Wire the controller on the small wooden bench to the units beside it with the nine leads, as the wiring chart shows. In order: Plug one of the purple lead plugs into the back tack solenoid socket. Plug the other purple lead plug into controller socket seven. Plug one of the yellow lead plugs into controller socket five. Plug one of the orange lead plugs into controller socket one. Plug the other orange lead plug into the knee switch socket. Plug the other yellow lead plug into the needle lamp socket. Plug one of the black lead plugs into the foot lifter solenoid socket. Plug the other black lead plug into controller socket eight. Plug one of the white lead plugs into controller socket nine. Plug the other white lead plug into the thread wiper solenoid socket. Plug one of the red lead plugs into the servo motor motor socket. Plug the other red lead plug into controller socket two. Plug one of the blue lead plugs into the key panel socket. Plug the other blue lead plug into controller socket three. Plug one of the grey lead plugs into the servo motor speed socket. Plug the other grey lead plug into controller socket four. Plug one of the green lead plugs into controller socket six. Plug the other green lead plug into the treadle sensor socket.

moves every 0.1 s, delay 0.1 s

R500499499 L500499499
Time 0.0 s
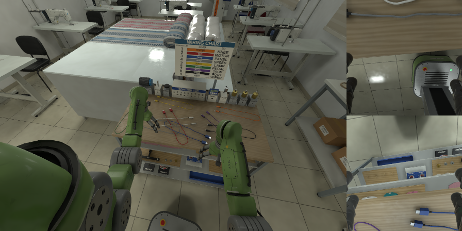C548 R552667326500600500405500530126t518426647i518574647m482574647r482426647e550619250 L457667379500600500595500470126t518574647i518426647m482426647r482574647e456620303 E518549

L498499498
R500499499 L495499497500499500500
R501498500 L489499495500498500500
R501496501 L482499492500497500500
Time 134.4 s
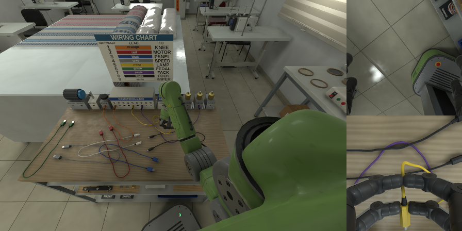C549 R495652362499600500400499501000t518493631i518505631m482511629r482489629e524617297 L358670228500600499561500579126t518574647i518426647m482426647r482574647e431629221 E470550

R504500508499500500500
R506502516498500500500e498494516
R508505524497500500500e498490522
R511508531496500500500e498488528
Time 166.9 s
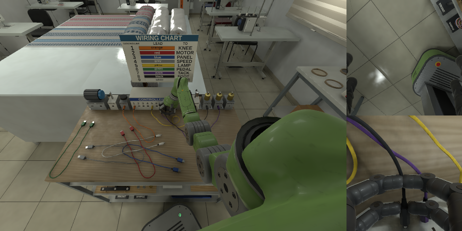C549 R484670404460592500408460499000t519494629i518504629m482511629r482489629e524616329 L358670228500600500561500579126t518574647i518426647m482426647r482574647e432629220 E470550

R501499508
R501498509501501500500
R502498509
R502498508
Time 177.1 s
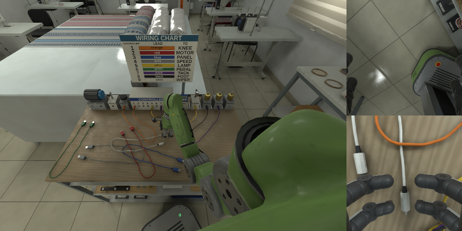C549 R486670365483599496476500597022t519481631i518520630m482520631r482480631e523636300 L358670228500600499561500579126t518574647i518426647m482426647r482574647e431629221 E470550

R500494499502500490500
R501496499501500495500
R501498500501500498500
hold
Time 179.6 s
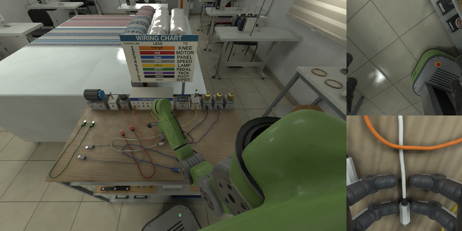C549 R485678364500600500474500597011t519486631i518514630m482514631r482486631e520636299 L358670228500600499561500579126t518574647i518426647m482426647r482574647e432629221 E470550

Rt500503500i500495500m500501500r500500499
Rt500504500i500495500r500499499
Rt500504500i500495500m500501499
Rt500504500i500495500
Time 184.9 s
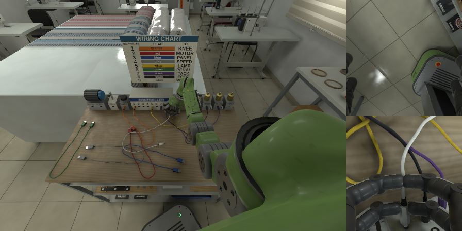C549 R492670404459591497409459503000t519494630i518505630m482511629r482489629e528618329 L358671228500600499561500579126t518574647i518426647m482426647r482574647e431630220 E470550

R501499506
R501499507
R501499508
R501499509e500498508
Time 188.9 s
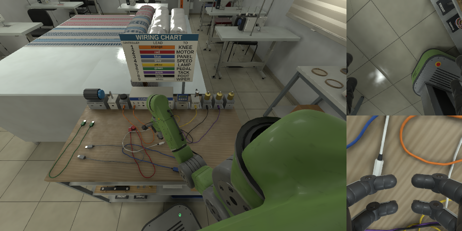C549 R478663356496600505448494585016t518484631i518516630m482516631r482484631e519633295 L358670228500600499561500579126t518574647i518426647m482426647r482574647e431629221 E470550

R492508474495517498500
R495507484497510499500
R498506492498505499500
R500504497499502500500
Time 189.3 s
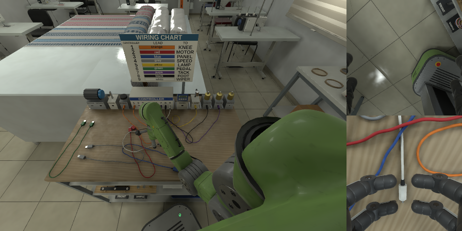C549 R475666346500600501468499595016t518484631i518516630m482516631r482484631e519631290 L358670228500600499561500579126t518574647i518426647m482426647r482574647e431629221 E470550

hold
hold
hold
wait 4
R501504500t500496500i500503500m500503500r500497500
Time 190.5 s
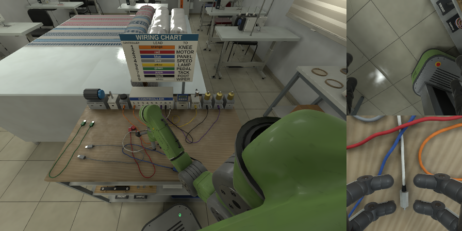C549 R475670346501600500470500595022t518481631i518519630m482519631r482481631e520634289 L358670228500600500561500579126t518574647i518426647m482426647r482574647e431629221 E470550

R500513499500501501500
R501508499
R501503499
R501501499
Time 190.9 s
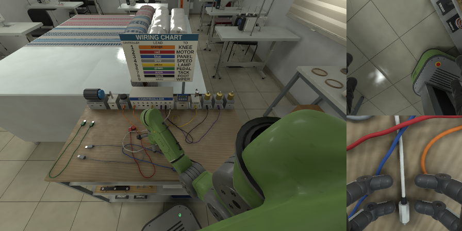C549 R475676346500600499471500596023t518480631i518519630m482519631r482481631e520638289 L358670228500600499561500579126t518574647i518426647m482426647r482574647e431629221 E470550

hold
hold
Rt500507500i500495501m500495500r500505500
hold
Ri500495500m500495500r500505500
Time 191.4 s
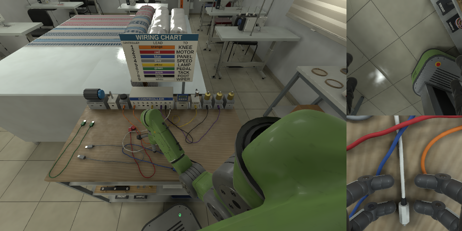C549 R475677346500600500471500596019t518484631i518518631m482518631r482483631e520638289 L358670228500600499561500579126t518574647i518426647m482426647r482574647e431629221 E470550

Rt500503500i500494500m500495500r500505500
Rt500503500i500494500m500495500r500505500
Rm500495500r500505500
Rt500503499i500494499m500500499r500500499
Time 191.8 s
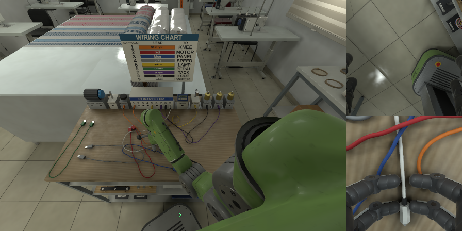C549 R475676346500600500471500596008t518489631i518513631m482513631r482487632e520638289 L358670228500600499561500579126t518574647i518426647m482426647r482574647e431629221 E470550

Rt500504499i500494499
Ri500494500
Rt500504500i500495500
Rt500504500i500499500
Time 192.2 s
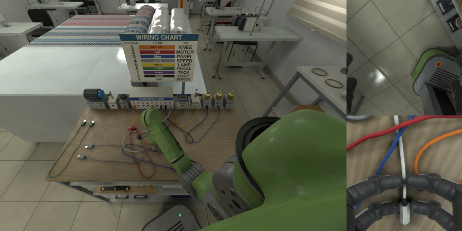C549 R475676346500600500471500596001t518492631i518509631m482514631r482486631e520638289 L358670228500600499561500579126t518574647i518426647m482426647r482574647e431629221 E470550

Ri500500499
Rt500505499
Rt500503497i500493496m500495497r500505497
Rt500508493i500483490m500485491r500515491
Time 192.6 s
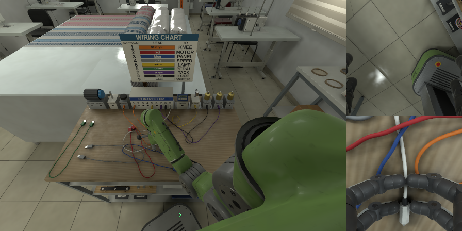C549 R475677346500600500471500596000t518495631i518510631m482514631r482486631e520638289 L358670228500600500561500579126t518574647i518426647m482426647r482574647e431629221 E470550

Rt500514488i500474482m500477485r500523485
R501499500t500516487i500474480m500476483r500524483
R502497499i500475481m500477484r500523484
R503494499m500478485
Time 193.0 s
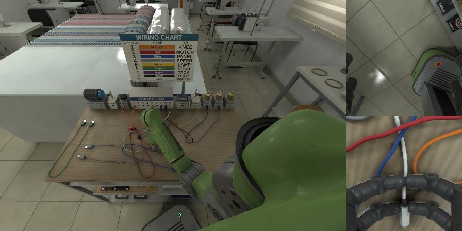C549 R475676346500600500471500596000t518495630i518508630m482511629r482489629e520638288 L358670228500600499561500579126t518574647i518426647m482426647r482574647e431629221 E470550

R504490501501499500500
R510486503500497500500
R517483505500495499500
R525483507500494499500
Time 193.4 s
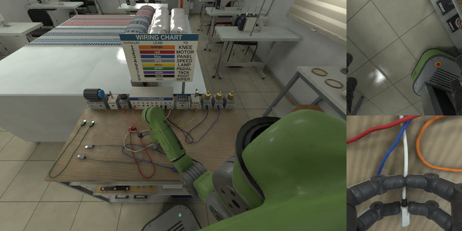C549 R478671347500600500468500595000t518495630i518508630m482511629r482489629e521636289 L358670228500600500561500579126t518574647i518426647m482426647r482574647e431629221 E470550

R532485508500493500500
R537487509500492500500
R539491510500492499500
R539495511500493499500
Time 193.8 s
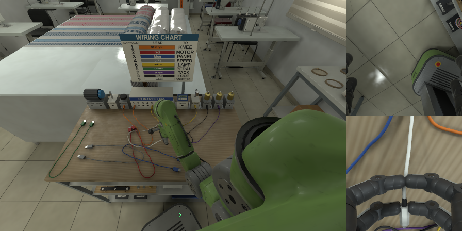C549 R492665351500600500457500590000t518495630i518508630m482511629r482489629e525631288 L358669228500600500561500579126t518574647i518426647m482426647r482574647e431629221 E470550

R540497512500494499500
R540498512500494499500
R540498511500494499500
R541498510500494500500
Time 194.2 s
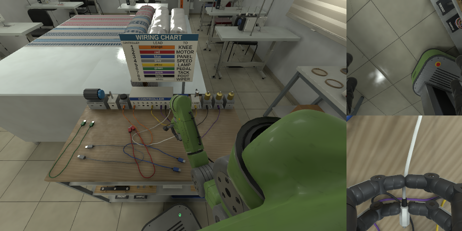C549 R509664356500600500449500586000t518495630i518508630m482511629r482489629e530629287 L358670228500600500561500579126t518574647i518426647m482426647r482574647e431629221 E470550

R542499508500495500500
R541498507500495499500
R541498506500494499500
R541498506501494499500
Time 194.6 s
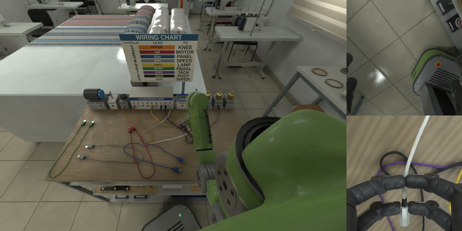C549 R527663360500600500441500581000t518495630i518508630m482511629r482489629e533627288 L358669228500600500561500579126t518574647i518426647m482426647r482574647e431629221 E470550

R541498507501494499500
R541497508500494499500
R540498508500494500500
R538498508500495499500
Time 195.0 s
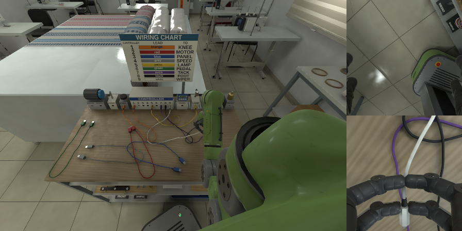C549 R545663363500600500434500575000t518495630i518508630m482511629r482489629e537625290 L358669228500600500561500579126t518574647i518426647m482426647r482574647e431629221 E470550

R534498507500496499500
R527498505500496499500
R518499503
R510499502501499500500
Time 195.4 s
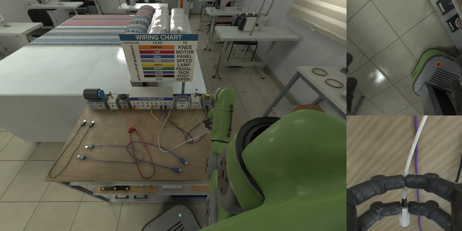C549 R558662366500600500429501571000t518495630i518507630m482511629r482489629e541624295 L357669228500600499561500579126t518574647i518426647m482426647r482574647e431629221 E470550

hold
hold
hold
hold
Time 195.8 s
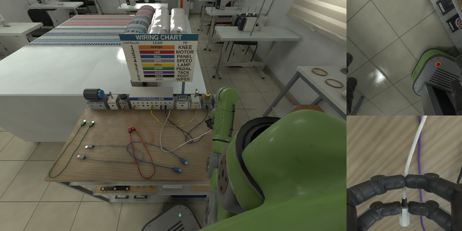C549 R559662367500600500429500570000t518495630i518507630m482511629r482489629e542624296 L358669228500600499561500579126t518574647i518426647m482426647r482574647e431629221 E470550

hold
hold
R500499499
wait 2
R504499501500498500500
R509499505500495500500
R516500510500491500500e506491511
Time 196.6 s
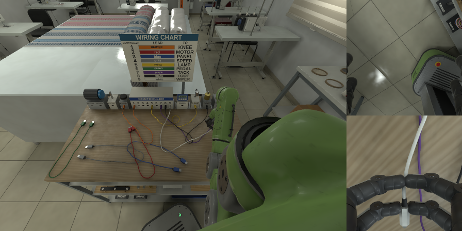C549 R560662367500600500428500569000t518495630i518508630m482511629r482489629e542623296 L358669228500600499561500579126t518574647i518426647m482426647r482574647e431629221 E470550

R524500514500487500500
R531498519500482500500
R536499521500479500500
R538498523501478500500
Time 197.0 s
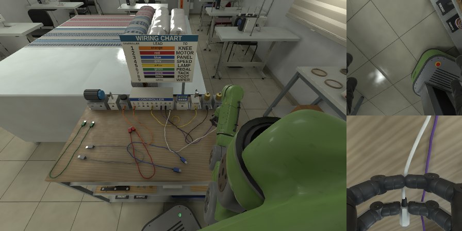C549 R569663373500600499416500554000t518495630i518507630m482511629r482489629e547620303 L358671228500600500561500579126t518574647i518426647m482426647r482574647e431629221 E470550

R538498523501477500500
R538498524501477499500
R536499524501478499500
R530502523501482500500
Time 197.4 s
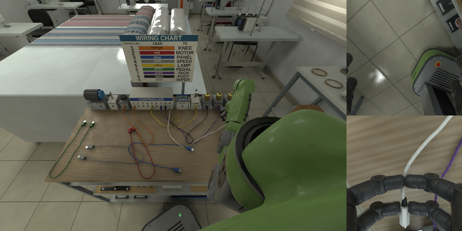C549 R586663384500600499403500523000t518495630i518507630m482511629r482489629e556613315 L357670228500600500561500579126t518574647i518426647m482426647r482574647e431629220 E470550

R523505523501486500500
R515509521501491499500
R507511519502495499500
R502510516
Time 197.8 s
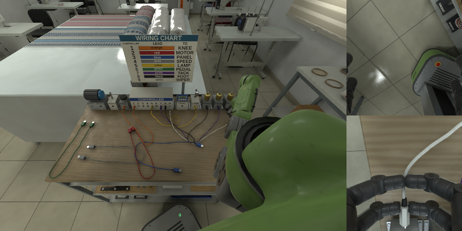C549 R596666394499600498400499501000t518495630i518507630m482511629r482489629e563606326 L357670228500600500561500579126t518574647i518426647m482426647r482574647e431629220 E470550

R500507513
R499503508
R500500503
R500500500
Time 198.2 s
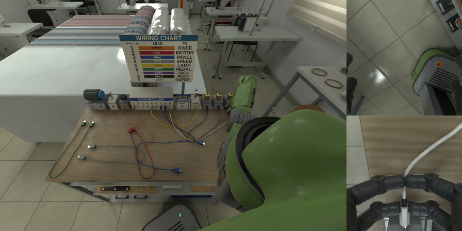C549 R597669400500600499400500499000t518495630i518507630m482511629r482489629e565603330 L357670228500600499561501579126t518574647i518426647m482426647r482574647e431629220 E470550

hold
hold
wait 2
R500498499
R500498498
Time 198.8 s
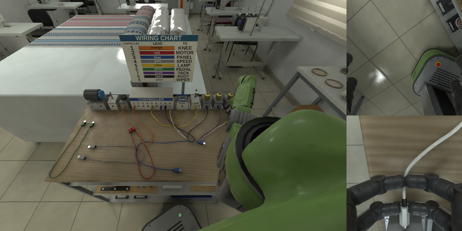C549 R597669401500600500400500499000t518495630i518507630m482511629r482489629e565604331 L357670228500600499561501579126t518574647i518426647m482426647r482574647e431629220 E470550

hold
hold
hold
R500500501498499500500
R500500502497499500500
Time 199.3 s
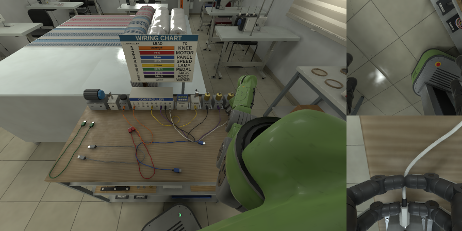C549 R597669401500600500400500499000t518495630i518507630m482511629r482489629e565604330 L357670228500600499561501579126t518574647i518426647m482426647r482574647e431629220 E470550

R500499504497499500500
R500500505497499500500
R500499506
R499498506
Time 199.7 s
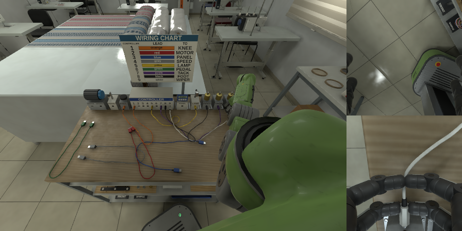C549 R597670402500600495400500498000t518495630i518507630m482511629r482489629e566598335 L357670228500600499561501579126t518574647i518426647m482426647r482574647e431629220 E470550

R499498505
R500498504
R500499505
R500499507
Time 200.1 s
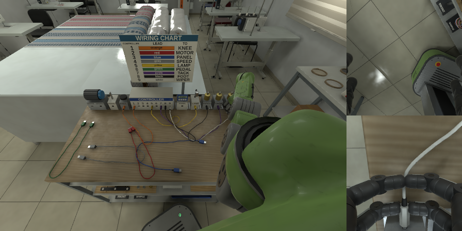C549 R597670405500600494400500498000t518495630i518507630m482511629r482489629e567594339 L357670228500600500561500579126t518574647i518426647m482426647r482574647e431629221 E470550

R500498508e501490508
R500497509e501489506
R500497509
R500496509501499499500r500523485e501483506
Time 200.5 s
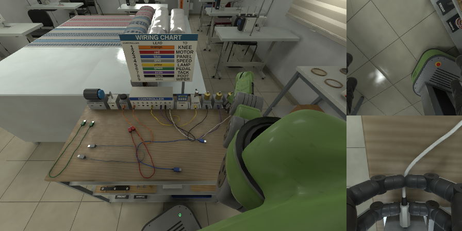C549 R597669407500600494400499498000t518495630i518507630m482511629r482489629e568589343 L358669229500600500561500579126t518574647i518426647m482426647r482574647e431628222 E470550

Rm500477485
hold
R499496506e498509500
R499496503e496521495
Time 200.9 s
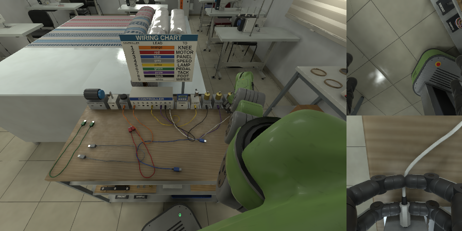C549 R597670408500600495400500497000t518495630i518507630m482511629r482489629e568587344 L357670229500600500561500579126t518574647i518426647m482426647r482574647e431629222 E470550

R499498498
R499498496
hold
R499499497
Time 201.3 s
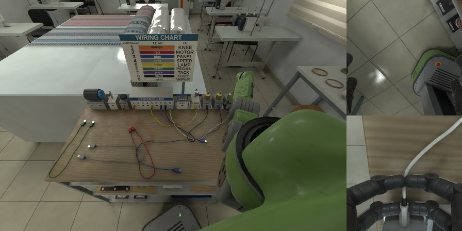C549 R597669406501600496400500497000t518495630i518507630m482511629r482489629e566596339 L357669228500600499561501579126t518574647i518426647m482426647r482574647e431629220 E470550

hold
hold
Rt500515488i500476482m500478485r500523485
Rt500509492i500483488m500484490r500517490
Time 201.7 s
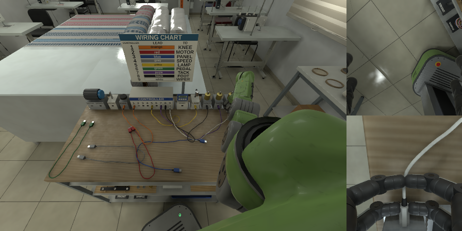C549 R597669406501600495400500497000t518495630i518507630m482511629r482489629e566596338 L357669228500600499561501579126t518574647i518426647m482426647r482574647e431629220 E470550

Rt500496498i500499497m500497498r500503498
Rt500487501i500511501m500507502r500493502
Rt500486501i500514501m500509502r500492501
Rt500487502i500514502m500509502r500492502
Rt500495501i500506501m500505501r500495501
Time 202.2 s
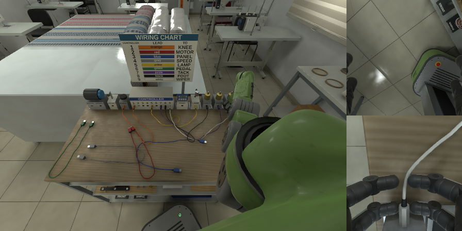C549 R597669406500600495400500497014t518484630i518514630m482515630r482484630e566596339 L357669228500600499561501579126t518574647i518426647m482426647r482574647e431629220 E470550

Rt500499500i500501500m500501500r500499500
Rt500502500
R499496499
R499492499
